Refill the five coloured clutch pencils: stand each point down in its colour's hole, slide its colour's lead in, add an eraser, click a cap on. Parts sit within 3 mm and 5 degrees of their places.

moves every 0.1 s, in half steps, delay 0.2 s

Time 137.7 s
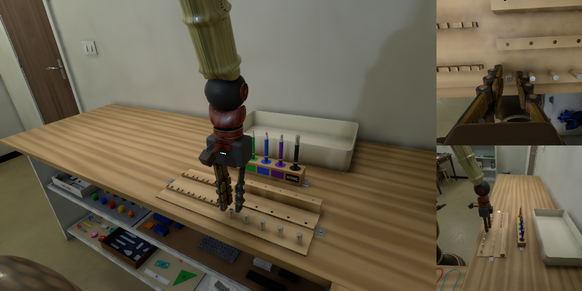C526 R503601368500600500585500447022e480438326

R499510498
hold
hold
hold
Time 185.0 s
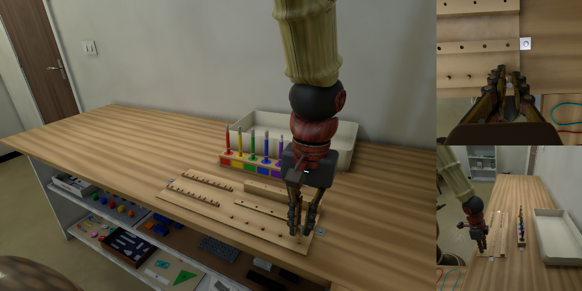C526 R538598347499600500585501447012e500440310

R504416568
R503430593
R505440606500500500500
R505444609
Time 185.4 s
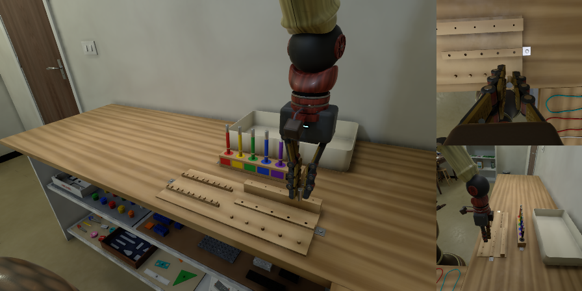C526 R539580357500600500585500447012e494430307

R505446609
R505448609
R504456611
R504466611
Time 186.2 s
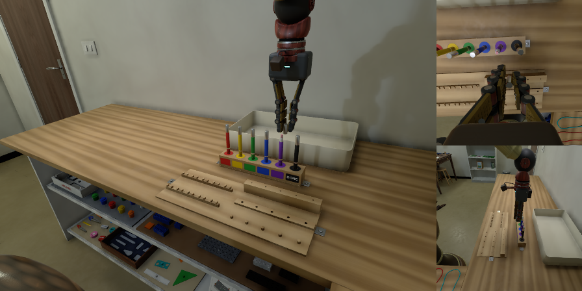C526 R542564403499600499585500447012e491439326

R500496524
R498496508
hold
hold
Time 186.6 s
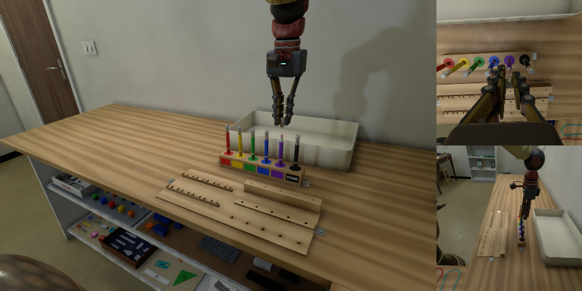C526 R543564413500600500585500447012e492446333

hold
R500510500
R501522502
R500528500
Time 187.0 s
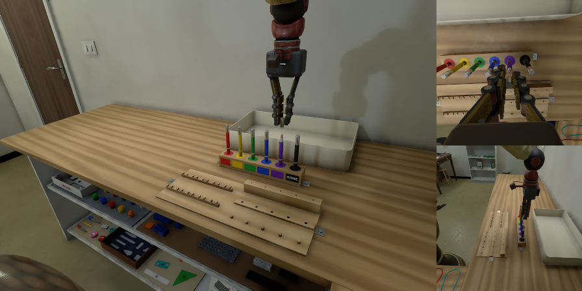C526 R543564413500600500585500447012e492446333

R499522498502500499500
R499516498
R498510497
R498508497
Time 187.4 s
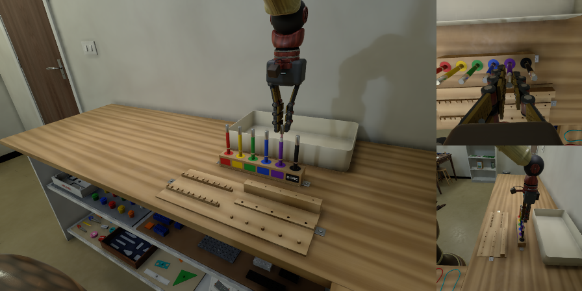C526 R543570413500600500585500447012e493450334

R499508498
R499506498
R499504498
hold
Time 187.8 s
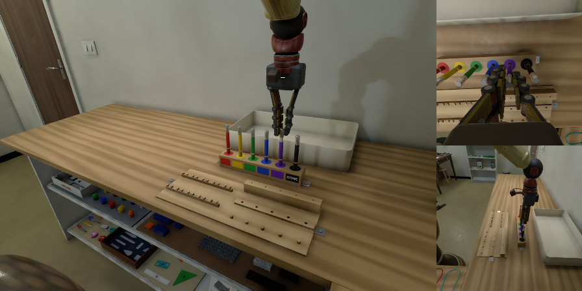C526 R543572413500600501585500447012e493451335

hold
hold
hold
R498496497
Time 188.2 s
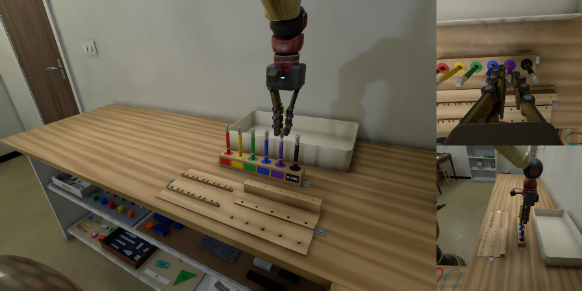C526 R543572413500600501585500447012e493451335

R497490495
hold
R498494497
R498500497
R499502498
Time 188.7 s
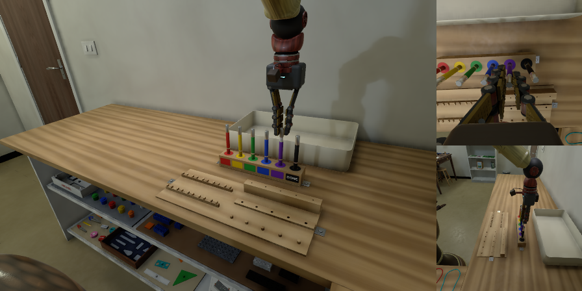C526 R543572413500600501585500447012e493450334

R499502498
R499502498
hold
hold
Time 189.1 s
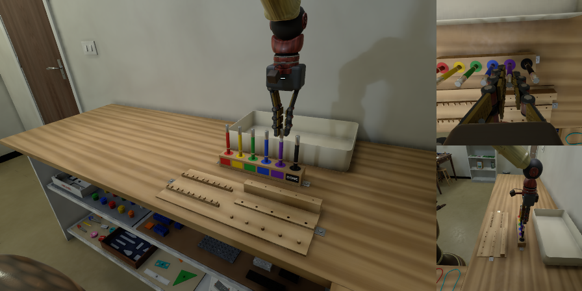C526 R543573413500600501585500447012e493451335

hold
hold
hold
hold
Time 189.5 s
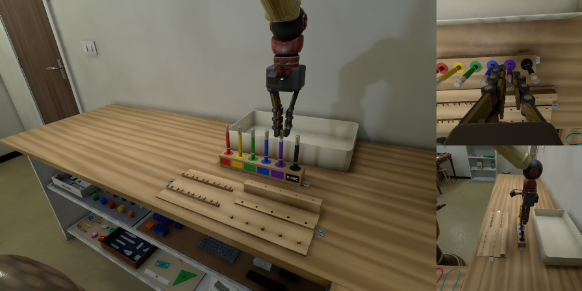C526 R543573413500600501585500447012e493451335

R498504497
R498512497
R498518497
R499520498
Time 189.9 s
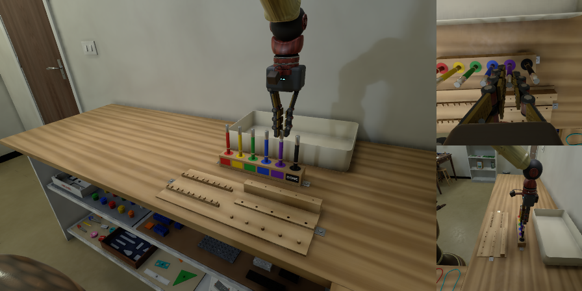C526 R543574413500600501585500447012e493451335

R498514497
R497510495
R497504495
R498498497
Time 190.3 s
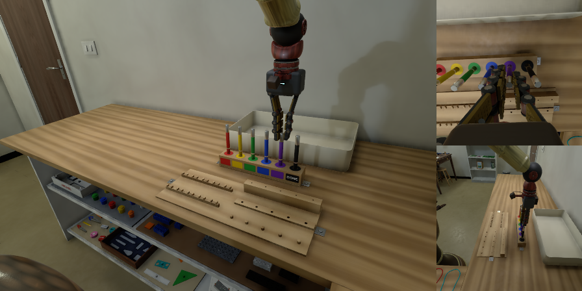C526 R543576413500600501585500447012e494453335

R498496497
hold
hold
R498496497500500500515
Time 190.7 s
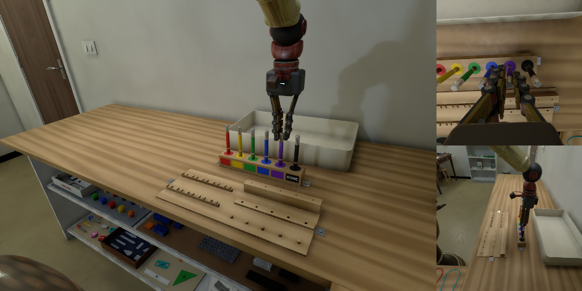C526 R543576413500600501585500447012e494453335

hold
hold
hold
hold
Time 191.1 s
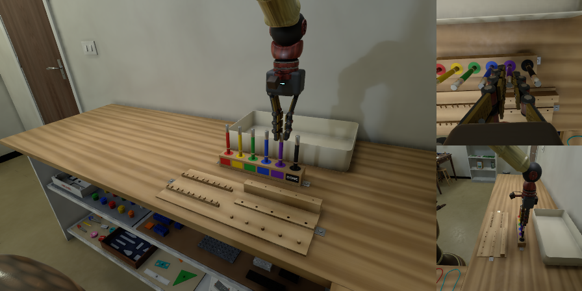C526 R543576413500600501585500447012e493453335

hold
hold
hold
R498490497
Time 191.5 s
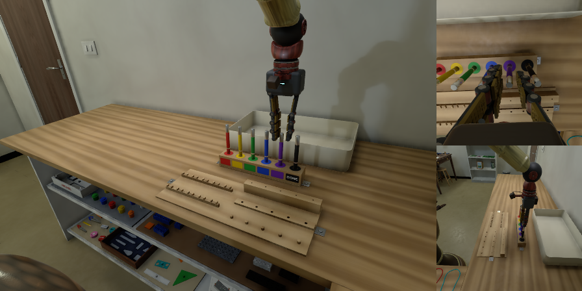C526 R543576413500600500585500447027e493453335

R495476493
R494454492
R493430490
R493412490
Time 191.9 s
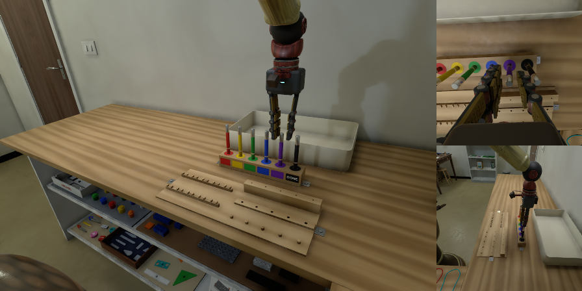C526 R543574413500600500585500447027e493451335

R492402489
R493406490
R494418492
R495440493
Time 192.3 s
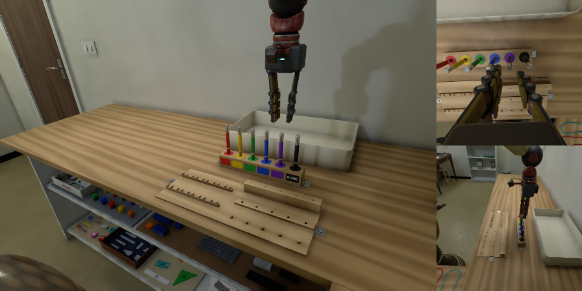C526 R542558411500600501585500447027e490441330

R498458497
R499474496
hold
hold
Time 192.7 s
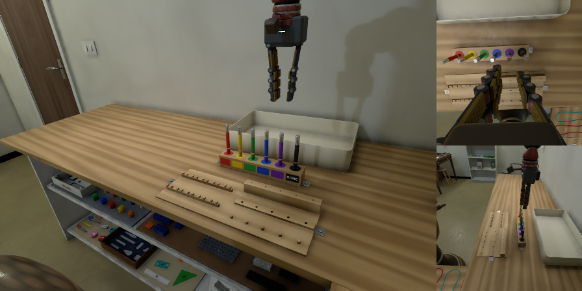C526 R541545410500600501585500447027e488435327

hold
hold
hold
hold
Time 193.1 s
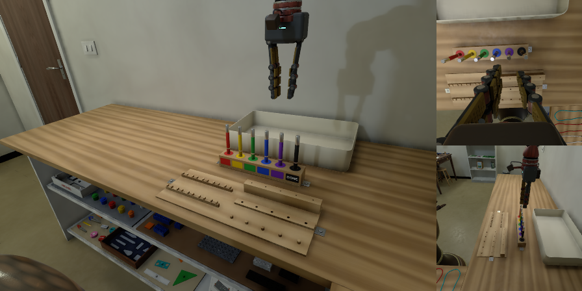C526 R541544410500600501585500447027e488435326

hold
hold
hold
hold
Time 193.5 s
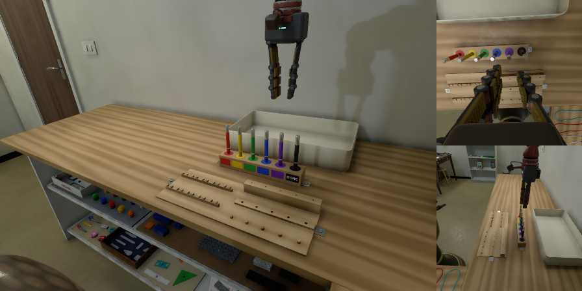C526 R541544410500600500585500447027e488435326

hold
hold
hold
hold
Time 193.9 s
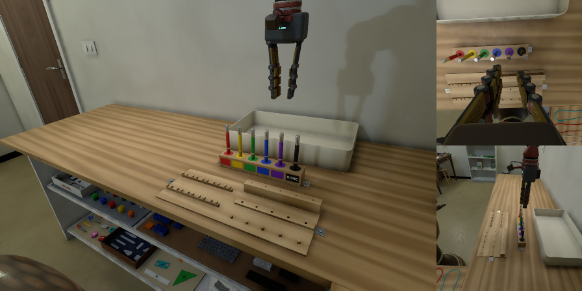C526 R541544410500600500585500447027e488435326

done
